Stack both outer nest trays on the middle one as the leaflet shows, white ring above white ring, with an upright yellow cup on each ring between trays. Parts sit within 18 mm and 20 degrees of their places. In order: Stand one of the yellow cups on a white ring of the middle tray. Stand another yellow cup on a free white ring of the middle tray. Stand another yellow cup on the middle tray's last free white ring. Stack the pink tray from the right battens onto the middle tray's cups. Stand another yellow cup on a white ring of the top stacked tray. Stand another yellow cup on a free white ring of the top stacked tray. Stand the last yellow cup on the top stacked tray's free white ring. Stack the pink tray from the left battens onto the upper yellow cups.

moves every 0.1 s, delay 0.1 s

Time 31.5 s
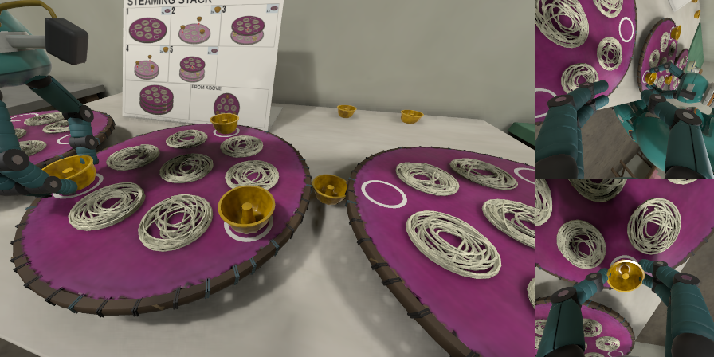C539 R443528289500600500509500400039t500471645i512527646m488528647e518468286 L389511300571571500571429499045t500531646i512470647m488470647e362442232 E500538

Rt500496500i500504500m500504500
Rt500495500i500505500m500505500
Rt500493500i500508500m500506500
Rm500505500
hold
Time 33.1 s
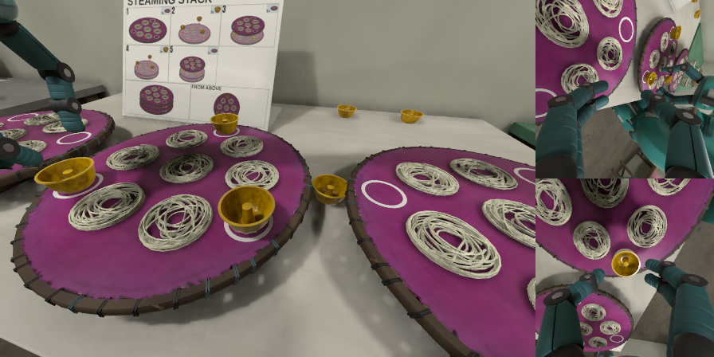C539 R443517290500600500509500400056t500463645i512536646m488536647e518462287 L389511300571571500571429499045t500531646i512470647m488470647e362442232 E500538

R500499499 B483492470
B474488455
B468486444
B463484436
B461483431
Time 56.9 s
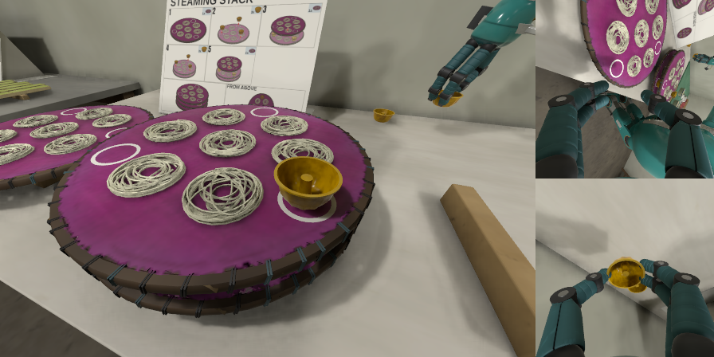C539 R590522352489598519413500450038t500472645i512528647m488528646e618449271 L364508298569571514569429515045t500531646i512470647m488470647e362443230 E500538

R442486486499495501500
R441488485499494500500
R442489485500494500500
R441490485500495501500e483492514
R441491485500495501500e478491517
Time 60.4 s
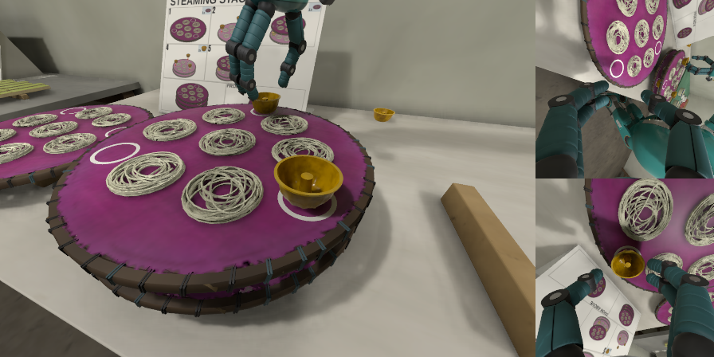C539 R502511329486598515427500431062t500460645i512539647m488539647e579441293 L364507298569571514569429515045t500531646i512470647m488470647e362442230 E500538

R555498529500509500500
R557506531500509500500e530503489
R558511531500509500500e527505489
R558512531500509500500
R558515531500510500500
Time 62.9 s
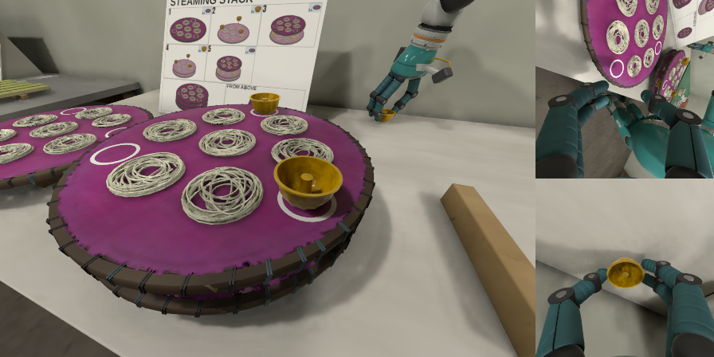C539 R575539372492598520406499466043t500470645i512530647m488529647e594464289 L364508298569571514569429515045t500531646i512470647m488470647e362443230 E500538

Rt500501500m500498500
Rt500505499i500495499m500496499
R500498500t500503500i500497500
R500489499
R497478496500498500500t500503500m500498500
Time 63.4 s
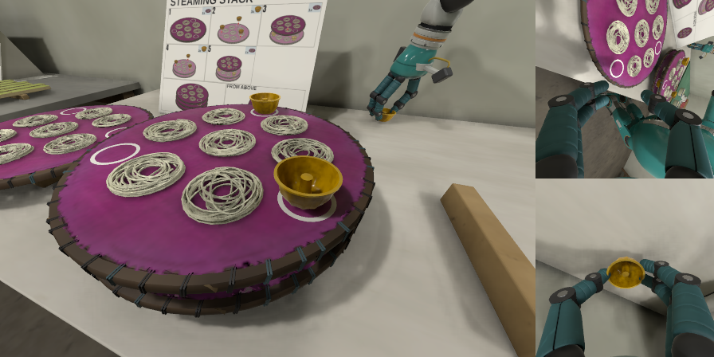C539 R575538371492598520406499466039t500472645i512528646m488527646e594463289 L364508298569571514569429515045t500531646i512470647m488470647e362443230 E500538

R486470484500493500500i500497500
R472467471500487500500m500497500e523470486
R462469464500485500500
R454473462500484500500
R450478463499483500500
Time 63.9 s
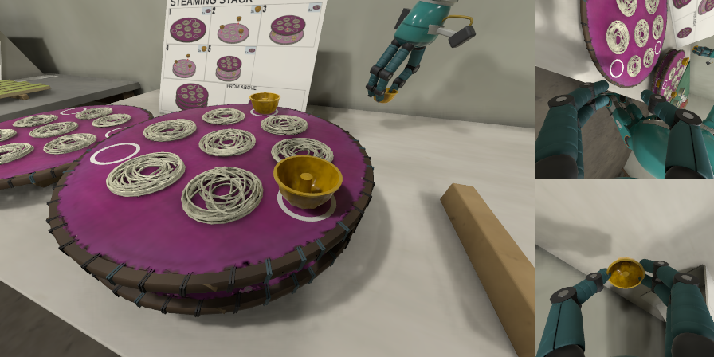C539 R559520356489598519416501446038t500472645i512528647m488527647e604449283 L364508298569571514569429515045t500531646i512470647m488470647e362443230 E500538

R448481464499483500500
R447484466499484501500
R446486466499484501500
R446487466499484500500e483490509
R444489466499483500500e478490511
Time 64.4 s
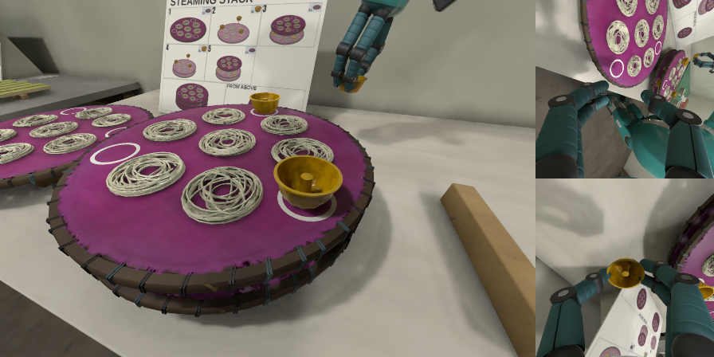C539 R533512338484598514434500425038t500472645i512528647m488527647e602444284 L364507298569571514569429515045t500531646i512470647m488470647e362443230 E500538

R444491467499484501500e475493512
R444491467500484501500
R444493467500484500500
R444495467500484500500
R443496467499483500500
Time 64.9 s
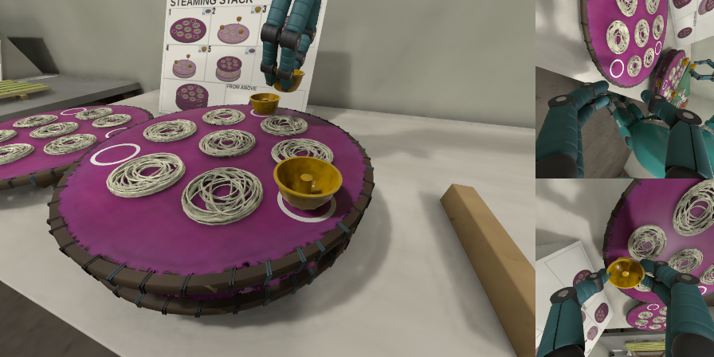C539 R503508320481598509460501408038t500472645i512528647m488527647e586440291 L364508298569571514569429515045t500531646i512470647m488470647e362443230 E500538

R443497467499483500500
R444499468500484501500
R444502468500484501500e451500505
R445506469500485500500
R449508471500488500500
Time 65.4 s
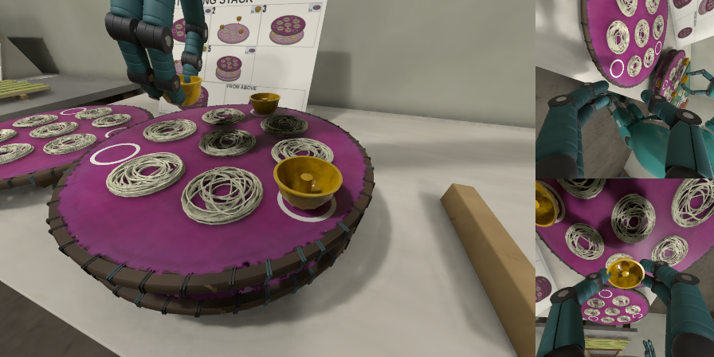C539 R469508300480598501493500400038t500472645i512528647m488527647e555441296 L364508298569571514569429515045t500531646i512470647m488470647e362443230 E500538

R461509477500493501500
R475510484
R489506493
R497502498
hold
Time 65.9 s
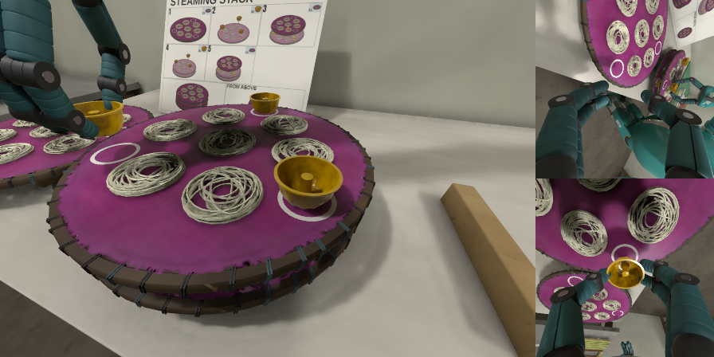C539 R456512292479598500500500400038t500472645i512528647m488527647e543443295 L364507298569571514569429515045t500531646i512470647m488470647e362443230 E500538

hold
R501504500
R501509499
R501512499
R500512499m500498500
R500509499t500501500i500499500m500499500
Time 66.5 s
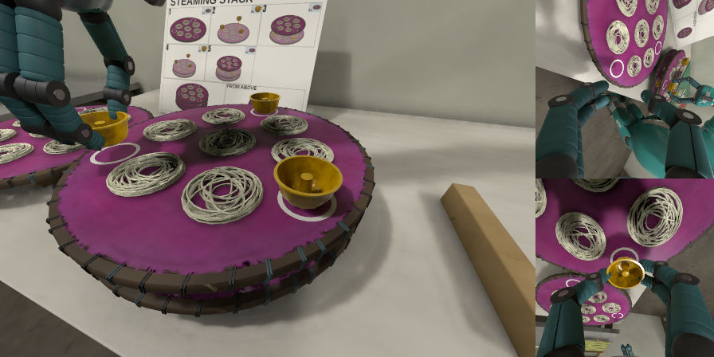C539 R457516292479598500500500400038t500472645i512528647m488527647e543446296 L364508298569571514569429515045t500531646i512470647m488470647e362443230 E500538

R500505500t500499500i500501500m500501500
R500502500t500498500i500502500m500502500
R500501500t500496500i500504500m500504500
Rt500495500i500505500m500505500
Rt500493500i500507500m500507500
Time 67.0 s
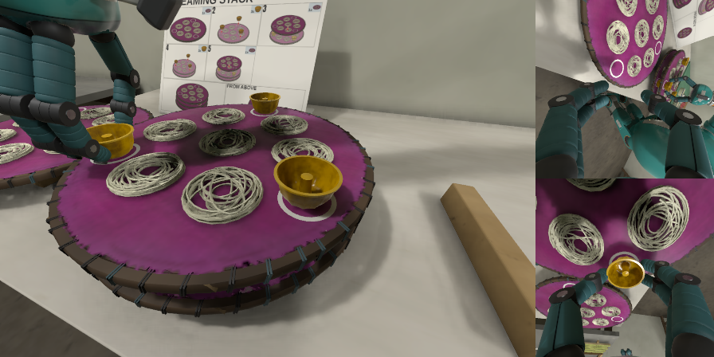C539 R457518292479598500500500400045t500469646i512531647m488530647e543447296 L364508298569571514569429515045t500531646i512470647m488470647e362443230 E500538

hold
hold
R500490500
R500479500
R500475500
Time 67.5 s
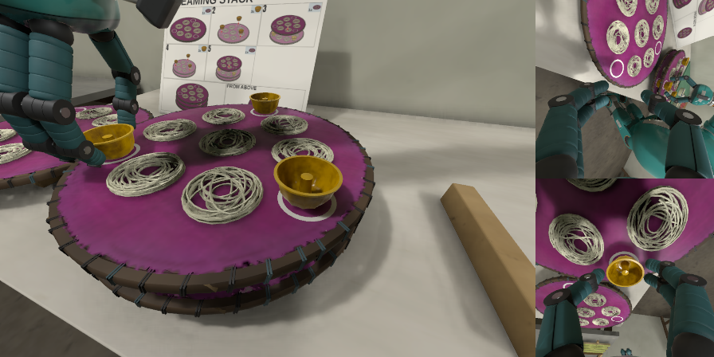C539 R457516292479598500500500400056t500463646i512536647m488536647e543446296 L364508298569571514569429515045t500531646i512470647m488470647e362443230 E500538

R500478500
R500486500
hold
hold
hold
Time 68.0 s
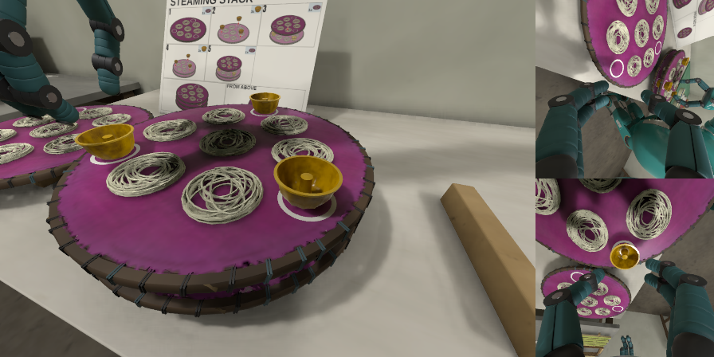C539 R457507292479598500500500400056t500463646i512536647m488536647e544441295 L364508298569571514569429515045t500531646i512470647m488470647e362443230 E500538

hold
B500502499
B499506498
B499509497
B499511497
B499513496
B499516495
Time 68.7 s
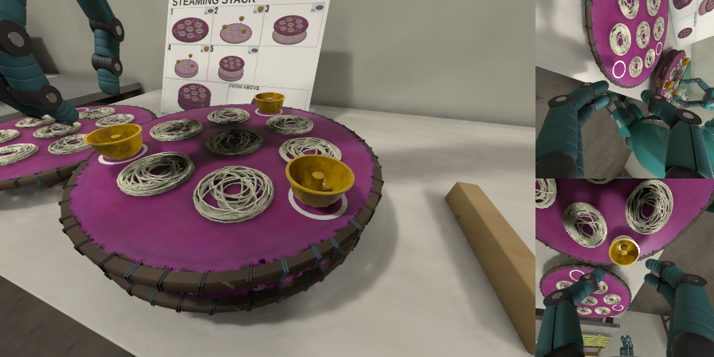C539 R457507292479598500500500400056t500463646i512536647m488536647e543441295 L364508298569571514569429515045t500531646i512470647m488470647e361443230 E500538

B499519494
B499522493
B499524493
B499526492
B498527491
